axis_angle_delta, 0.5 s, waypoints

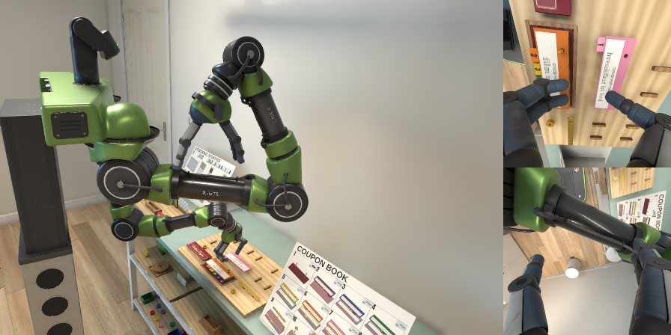R 232 -344 1450, 0 0 -100, 100 0 0, 126, tips 0 -75 146, 12 74 147, -12 74 147. L 498 15 869, 0 0 -100, 99 15 0, 47, tips 0 33 129, 12 -32 131, -12 -32 131. Base. Camera -65 -999 1707, 50 79 -35, 86 -51 6

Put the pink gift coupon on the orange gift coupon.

right position: 0.0 0.0 0.0
left position: 4.2 0.8 -2.2; rotation: -0.08 -1.00 0.05 0.6; gripper: 4.8; thumb: 0.0 0.0 0.1; index: 0.0 0.0 0.0; middle: 0.0 0.0 0.0
base: 0.0 0.0 0.0
